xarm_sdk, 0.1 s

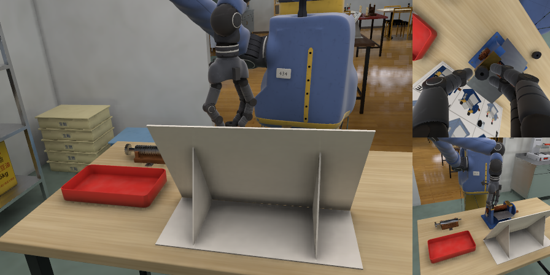R 772 -41 175, 1 0 -100, -79 61 -1, 36, tips 0 -30 177, 15 28 178, -15 28 178. Camera 1589 312 492, -82 -43 -38, -44 89 -7
arm.set_servo_cartesian([772.1, -41.3, 174.5, -179.6, 0.4, -127.4])
arm.set_gripper_position(199)
arm.move_thumb(0.0, -29.9, 176.8)
arm.move_index(15.2, 28.3, 178.1)
arm.move_middle(-15.2, 28.3, 177.9)

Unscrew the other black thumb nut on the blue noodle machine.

arm.set_servo_cartesian([771.0, -42.9, 174.2, -180.2, 0.4, -150.9])
arm.set_gripper_position(198)
arm.move_thumb(0.0, -30.6, 176.8)
arm.move_index(15.2, 27.7, 178.1)
arm.move_middle(-15.2, 27.7, 177.8)
